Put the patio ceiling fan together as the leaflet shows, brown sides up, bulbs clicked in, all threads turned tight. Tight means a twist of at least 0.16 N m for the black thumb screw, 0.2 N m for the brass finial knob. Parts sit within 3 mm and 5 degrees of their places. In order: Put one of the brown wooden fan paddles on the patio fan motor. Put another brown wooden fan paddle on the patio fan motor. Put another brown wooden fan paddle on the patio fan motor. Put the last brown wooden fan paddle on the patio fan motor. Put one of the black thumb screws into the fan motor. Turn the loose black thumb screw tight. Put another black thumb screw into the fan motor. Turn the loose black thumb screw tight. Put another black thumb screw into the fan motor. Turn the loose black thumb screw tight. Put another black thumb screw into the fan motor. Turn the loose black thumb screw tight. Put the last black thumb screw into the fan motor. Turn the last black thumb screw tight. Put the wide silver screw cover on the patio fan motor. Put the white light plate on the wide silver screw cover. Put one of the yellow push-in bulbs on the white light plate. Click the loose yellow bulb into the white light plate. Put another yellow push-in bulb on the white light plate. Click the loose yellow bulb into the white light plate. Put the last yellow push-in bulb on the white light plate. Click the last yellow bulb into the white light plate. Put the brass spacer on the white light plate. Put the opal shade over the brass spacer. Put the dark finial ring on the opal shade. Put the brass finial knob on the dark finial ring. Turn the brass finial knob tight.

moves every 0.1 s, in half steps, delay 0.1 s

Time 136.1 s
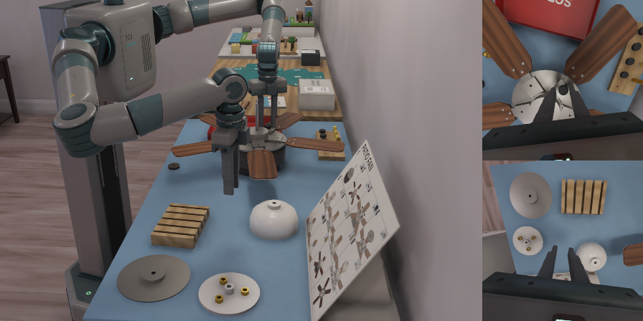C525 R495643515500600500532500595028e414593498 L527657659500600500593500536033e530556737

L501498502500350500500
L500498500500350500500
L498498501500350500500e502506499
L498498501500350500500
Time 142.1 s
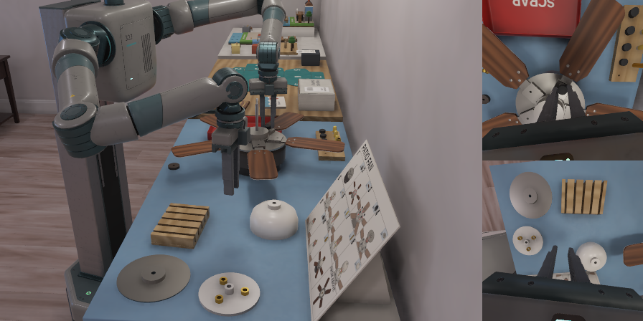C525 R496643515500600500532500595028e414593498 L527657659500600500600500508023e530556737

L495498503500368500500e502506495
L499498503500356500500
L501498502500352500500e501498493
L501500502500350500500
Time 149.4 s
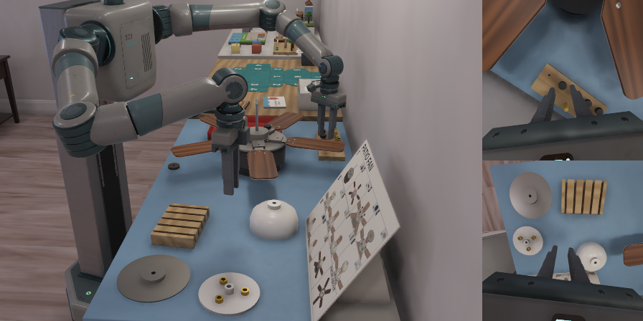C525 R496643515500600500532500595028e414593498 L583675671500600501436499577038e533569730

L498548501
L499528503
L499514503
hold
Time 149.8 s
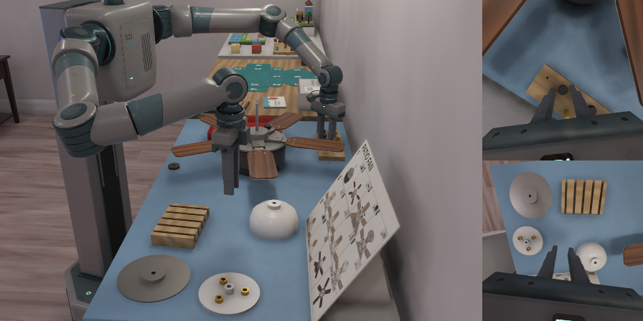C525 R496643515500600500532500595028e414593498 L583682671500600501436499577038e533574728

hold
hold
L498498501500500500462
hold
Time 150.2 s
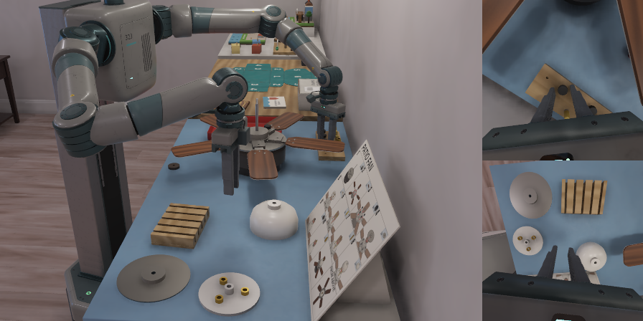C525 R496643515500600500532500595028e414593498 L583683671500600501436500577033e533575728

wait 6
L498492501
L498468501
L496438502
L489408501500490500500
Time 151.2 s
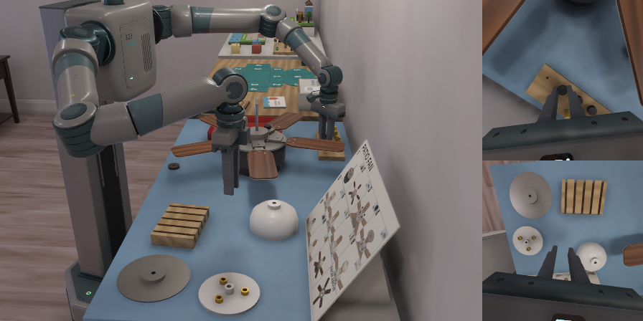C525 R496643515500600500532500595028e414593498 L583682671500600501436499577023e533574728

L475394499500474500500e494434520
L453400494500448500500e491424522
L432414492500426500500
L418432490499410503500
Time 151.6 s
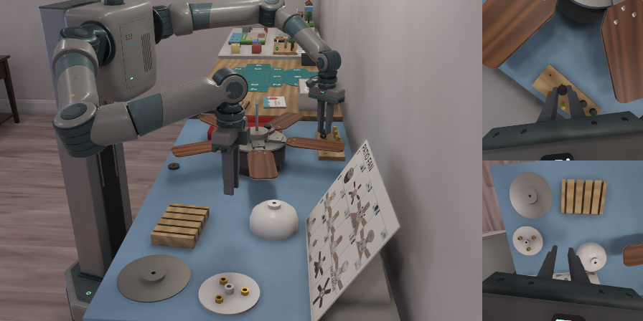C525 R496643515500600500532500595028e414593498 L580666671501600501427500569023e532564732

L413444488499402503500
L411454489499400503500e490470525
L411458489501398502500e491476522
L411462489500398500500e491474518
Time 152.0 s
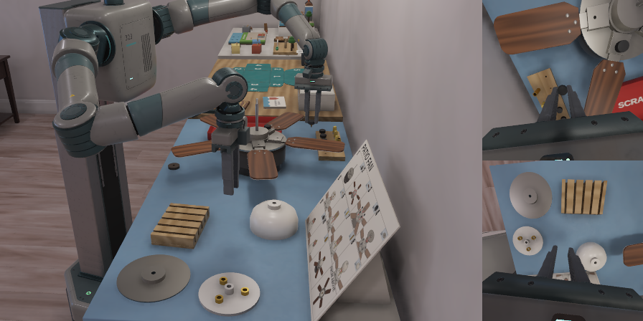C525 R496643515500600500532500595028e414593498 L567656668500600500403500523023e529554737

L410464487500398500500e491466509
L411466489498400501500e491464504
L411468489499400503500e491464500
L411472489499398503500e491464495
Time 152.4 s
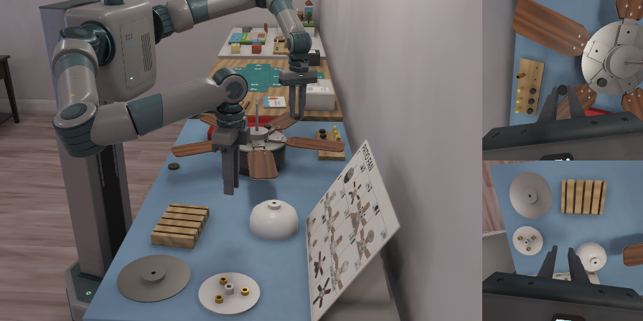C525 R496643515500600500532500595028e414593498 L552650666501600500406501467023e528548740

L411472489501398502500e495480498
L411474489500398500500e498494501
L411476489500398500500e499494498
L413480488500398500500e498482492
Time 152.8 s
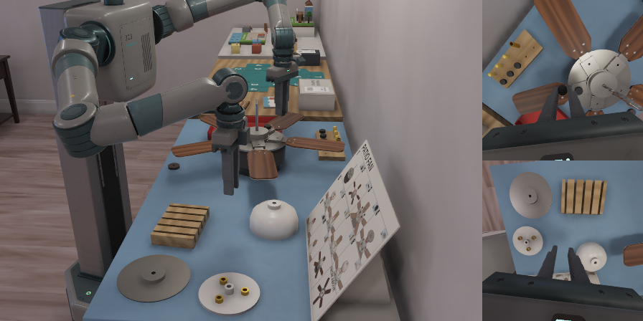C525 R496643515500600500532500595028e414593498 L538646664500600500439500421023e526543741

L412482486499398503500e498476481
L412484486499398503500
L411486489501398502500
L411490489500400500500
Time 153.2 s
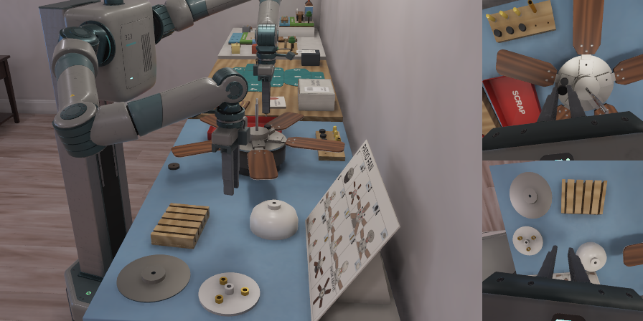C525 R496643515500600500532500595028e414593498 L524643661500600500492500400023e526540739

L413496488500402500500e502476462
L422508490500412500500e505488458
L435520493501426502500e508496461
L456518496499450503500
